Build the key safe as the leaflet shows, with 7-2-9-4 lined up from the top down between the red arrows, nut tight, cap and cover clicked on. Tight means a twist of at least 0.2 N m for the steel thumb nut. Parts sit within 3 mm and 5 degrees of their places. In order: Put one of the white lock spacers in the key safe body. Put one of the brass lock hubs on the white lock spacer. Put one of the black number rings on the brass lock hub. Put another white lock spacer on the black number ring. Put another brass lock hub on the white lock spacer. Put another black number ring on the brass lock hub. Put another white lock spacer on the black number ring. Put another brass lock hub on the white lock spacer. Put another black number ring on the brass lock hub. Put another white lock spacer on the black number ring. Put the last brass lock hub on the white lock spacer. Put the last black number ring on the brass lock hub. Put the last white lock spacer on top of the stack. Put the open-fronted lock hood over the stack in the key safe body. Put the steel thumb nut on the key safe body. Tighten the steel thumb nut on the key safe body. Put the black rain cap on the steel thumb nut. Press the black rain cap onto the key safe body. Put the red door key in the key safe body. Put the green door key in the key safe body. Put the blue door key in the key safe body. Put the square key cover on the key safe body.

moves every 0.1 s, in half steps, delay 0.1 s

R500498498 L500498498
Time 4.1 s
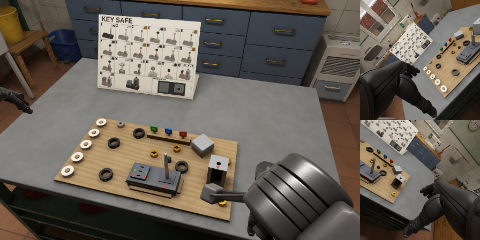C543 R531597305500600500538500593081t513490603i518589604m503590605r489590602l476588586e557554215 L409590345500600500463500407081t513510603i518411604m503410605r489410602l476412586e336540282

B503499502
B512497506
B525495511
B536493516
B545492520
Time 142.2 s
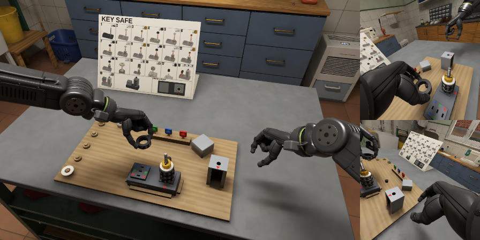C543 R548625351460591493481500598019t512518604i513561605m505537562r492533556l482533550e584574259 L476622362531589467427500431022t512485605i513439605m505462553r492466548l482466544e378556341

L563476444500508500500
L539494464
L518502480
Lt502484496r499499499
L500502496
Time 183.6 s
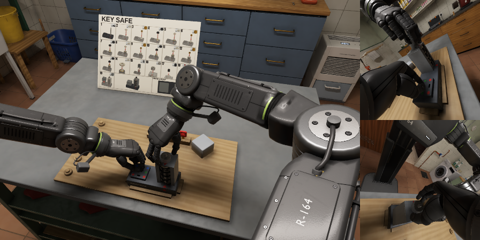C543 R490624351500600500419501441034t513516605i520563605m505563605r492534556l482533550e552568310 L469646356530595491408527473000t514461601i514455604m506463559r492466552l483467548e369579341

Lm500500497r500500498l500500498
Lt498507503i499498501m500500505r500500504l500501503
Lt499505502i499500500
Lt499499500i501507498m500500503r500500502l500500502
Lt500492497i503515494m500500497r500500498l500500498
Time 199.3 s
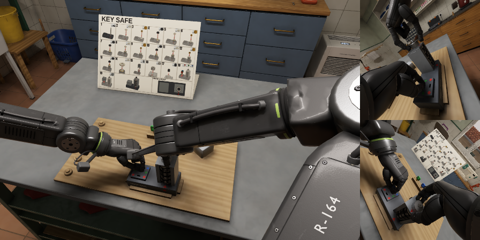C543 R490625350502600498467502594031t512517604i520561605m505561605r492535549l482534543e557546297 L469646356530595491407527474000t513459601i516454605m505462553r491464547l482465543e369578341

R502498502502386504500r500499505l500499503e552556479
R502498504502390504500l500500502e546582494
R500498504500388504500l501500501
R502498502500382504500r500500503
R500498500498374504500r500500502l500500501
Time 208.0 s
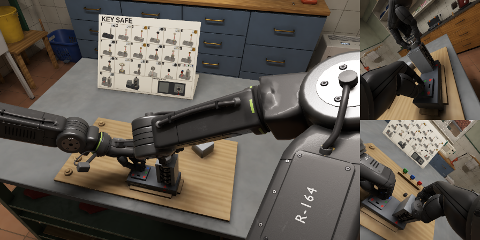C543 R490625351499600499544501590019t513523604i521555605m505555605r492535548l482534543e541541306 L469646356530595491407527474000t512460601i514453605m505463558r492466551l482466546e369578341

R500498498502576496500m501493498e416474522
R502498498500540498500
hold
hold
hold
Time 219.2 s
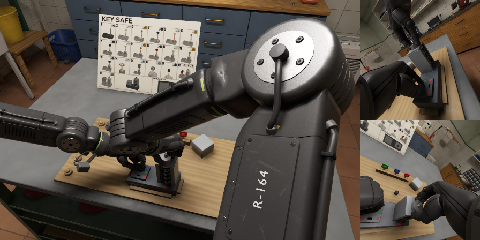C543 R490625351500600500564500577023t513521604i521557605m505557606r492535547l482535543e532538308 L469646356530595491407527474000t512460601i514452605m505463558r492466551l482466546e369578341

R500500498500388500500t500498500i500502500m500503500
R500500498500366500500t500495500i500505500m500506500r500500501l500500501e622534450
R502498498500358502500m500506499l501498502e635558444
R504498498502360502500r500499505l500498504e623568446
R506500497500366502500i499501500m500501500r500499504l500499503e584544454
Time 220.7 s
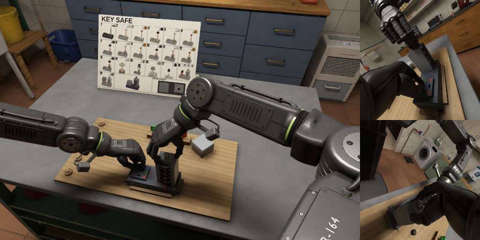C543 R490625351500600501405500469034t513516604i520562605m505563605r492534555l482533550e559573305 L469646356530595491407527474000t512460601i514453605m505463558r492466551l482466546e369578341

hold
hold
hold
Rt500502500i500497500m500497500
R500500498500504500500t500508500i500492500m500492500
R500500498500512500500t500511500i500489500m500488500
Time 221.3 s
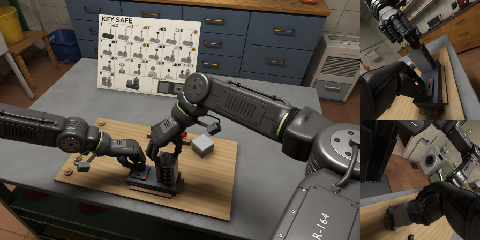C543 R490625351500600500406500465029t513518604i520559605m505560605r492534555l482533550e558573306 L469646356530595491407527474000t512460601i514453605m505463558r492466551l482466546e369579341

R500500498500524500500t500503500i500499500m500498500e513488487
R500500500500546500500t501511497i499495498m500495497r500500499l500500499
R502500500500566500500t503524491i498489496m500490494r500500497l500500498
R500500498500580500500t504531487i498484494m500485493
R500498498500580502500t504529487l500500498e528460461
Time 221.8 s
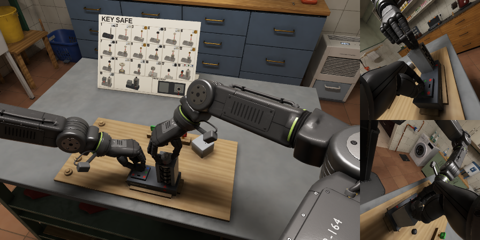C543 R490625351501600500400501493020t513524604i520556605m505556604r492534553l482533549e561571302 L469646356530595491407527474000t512460601i514453605m505463558r492466551l482466546e369579341

R500498498500558502500t504530487i498483494m499484494r500500498l501500498
Rr500500498
Rr500500498l500500498
Rr500500498l500500498
R500498498
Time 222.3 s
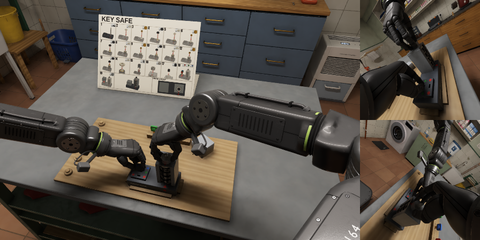C543 R490625351500600500403500524018t512524604i520555605m504555605r492534550l482533545e565565297 L469646356530595491407527474000t512460601i514453605m505463558r492466551l482466546e369579341

Rt505530486r499500498l500500498
R500498500500520500500
R500500500500554498500
R500498498500582498500
R500498498500570500500r500501499l500501499
R498498498500542502500e487452493
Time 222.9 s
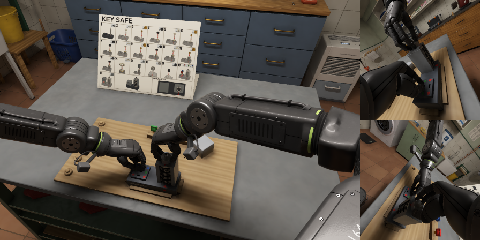C543 R490625351501600500415501552018t513524604i521555605m504555605r491533548l482533544e564556295 L469646356530595491407527474000t512460601i514453605m505463558r492466551l482466546e369579341

hold
hold
hold
Rm501485493r500501500l500501500
R500498500500494500500t503518494i498491497m501491496
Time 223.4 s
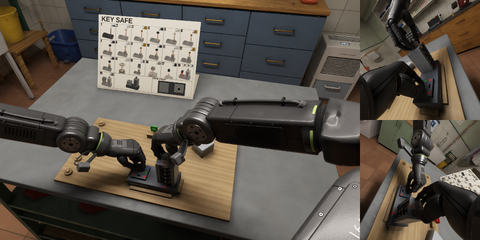C543 R490625350500600500421500562018t512524604i520555605m504555605r492534547l482534543e563553294 L469646356530595491407527474000t512460601i514453605m505463558r492466551l482466546e369579341

R500498500500478500500t500502500i500499500m500499500r500499500l500499500
R500498498500468500500t500499500i500501500m499501500r500499500l500499500
R500500498500466500500t500499500i500502500m499502500
R502500498500472500500t500499500i500502500m499502500
R500500498500480500500t499498500i500502500m500502500
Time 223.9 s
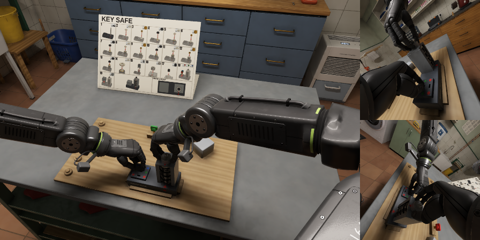C543 R490625350500600500411500546023t512521604i521557605m504557605r492534548l481534543e565559295 L469646356530595491407527474000t512460601i514453605m505463558r492466551l482466546e369579341

R500500500500478500500t500493500i500506500m500506500r500500503l501500501
R500500500500466502500t500494500m501505500r500499503l501499504
R502500500500462502500t500496500i499503500r500500506e497528512
R500500498500472502500t500499500m501501500r500500504
R500500498500486500500m501500500
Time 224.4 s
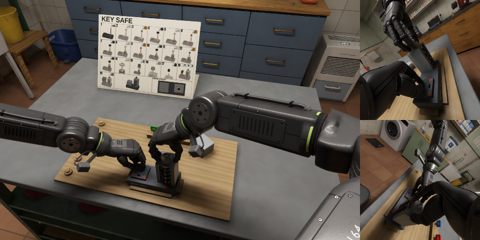C543 R490625351500600500404500526034t512516604i520562605m504563605r492533553l482533547e565564297 L469646356530595491407527474000t512460601i514453605m505463558r492466551l482466546e369579341

R500500498r500500502l500500501
Rl500500501
Ri500501500l500500501
Rt500502500i500498500m500497500r500500501l500500502
R500500500500502500500t500508500i500492500m500492500
R500500500500504500500t500512500i500488500m500489500
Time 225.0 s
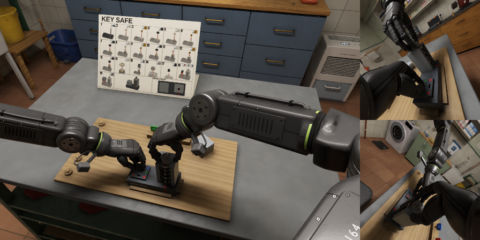C543 R490625350500600500403500525030t512518604i520560605m505560606r492533555l482533549e565564297 L469646356530595491407527474000t512460601i514453605m505463558r492466551l482466546e369579341

R500500500500512500500t501507499i500497500m500496499
R500500498500522500500t502516495i499494497m500493496r500501498l501500499
R502500498500550500500t504528488i498488495m500488493r500500497l501500498
R500498500500572500500t504530487i498486495m499485493
R500498500500564500500t504530487i498485495m499483493r500500498l501500498
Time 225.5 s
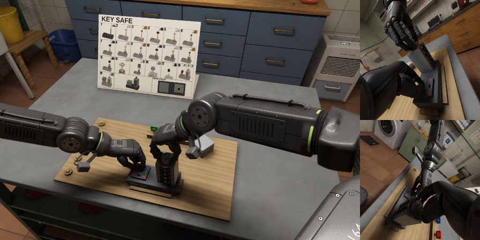C543 R490625350500600500412501547019t512525604i520556605m506557605r492533553l482533548e565558295 L469646356530595491407527474000t512460601i514453605m505463558r492466551l482466546e369579341

R498498500500538500500i498485495r500500498l500500498
R500498500500516500500t507529487r500500498
Rr500500498l500500498
hold
Rt509530487r500500498l500501498
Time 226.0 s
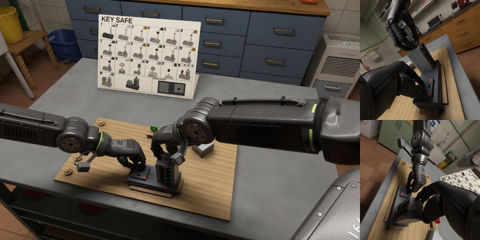C543 R490625350500600500421500562018t509525604i521554604m505556605r492533550l482533545e563552294 L469646356530595491407527474000t512460601i513453605m505463558r492466551l482466546e369579341

R500498500
R500498500500514500500
R500500498500540500500t509530486r500501499l500501499e498496500
R500498500500554500500e504508502
R500498500502544500500
Rt511530486r499501499l500501499
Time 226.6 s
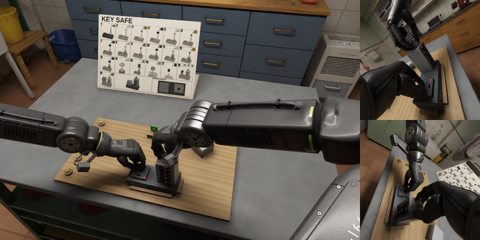C543 R490625350501600500435501576018t509525604i521554604m505557605r492534548l482534543e563553294 L469646356530595491407527474000t512460601i514452605m505463558r492466551l482466546e369579341

hold
hold
hold
R500498500498524500500t512530486i496486495r500501499
R500498500498544500500
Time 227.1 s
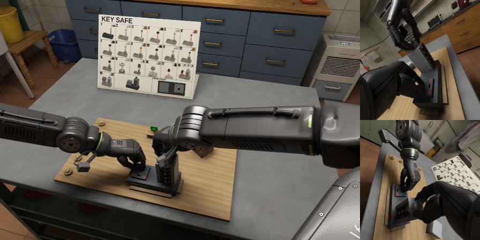C543 R490625350501600501440500580018t509525604i521554604m505556605r491535547l482535543e563553295 L469646356530595491407527474000t512460601i513453605m505463558r492466551l482466546e369579341

R500498500500542502500
hold
Rt513530485
R502498500500504500500
hold
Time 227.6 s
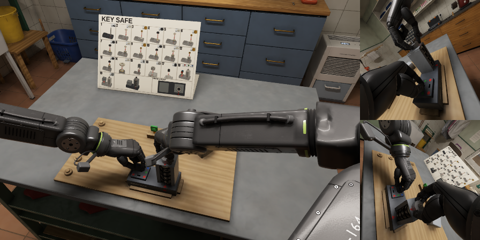C543 R490625350500600500457500590018t510525604i521554605m505556605r491536547l482535543e562554296 L469646356530595491407527474000t512460601i513452605m505463558r492466551l482466546e369579341

hold
R502498500500486500500t507516495i498493498m499491497
R502498500500472500500t499500500i500499500m500499500
R502498500500466500500t499499500i500501500m500501500
R502498500500470500500t499499500i500501500m500502500
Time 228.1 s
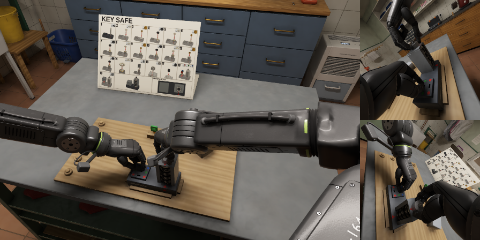C543 R490625350500600500451500587020t510524604i521555605m505557605r491536547l482535543e563554295 L469646356530595491407527474000t512460601i513452605m505463558r492466551l482466546e369579341

R502500500500478500500t500499500i500502500m500502500
R502500500500478500500t500498500i500502500m500502500e496492498
R500500500500456498500t501493500i499507500m500505500r500500502l500499503e504508500
R500500500500428498500t502493500i499507500m500503500r500499503e516546502
R500498502500406500500t502495500i499504500r500498506l501498505
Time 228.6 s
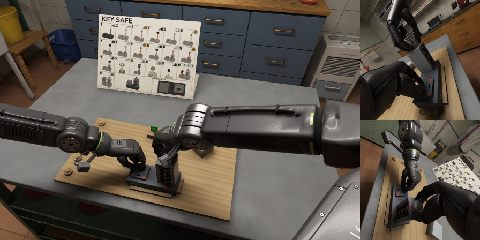C543 R490625350501600500430501571030t510519604i521561605m505562606r491536548l482535544e564555294 L469646356530595491407527474000t512460601i513452605m505463558r492466551l482466546e369579341

R502498500500398502500r500500504l500500503
R500498498500422504500t501500500i500499500r500500503
R500498498500454504500r500500502l500500501
Rr500500502l500500501
hold
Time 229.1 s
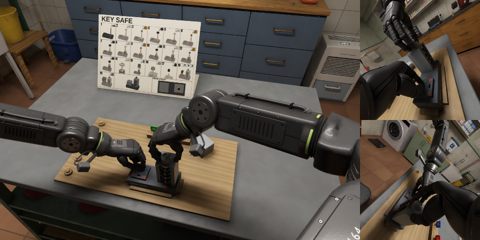C543 R490625351500600500403500525035t512516604i520563605m505563606r492534553l481534548e566567297 L469646356530595491407527474000t512460601i514453605m505463558r492466551l482466546e369579341

Rr500500502l500500501
hold
Rt500504500i500496500m500494499r500499501l501499502
R500502500500504500500t500510500i500490500m500489499
R500502500500508500500t500511500i500489500m500489500l501499501
R500500500500516500500t500509500i500495500m500501500
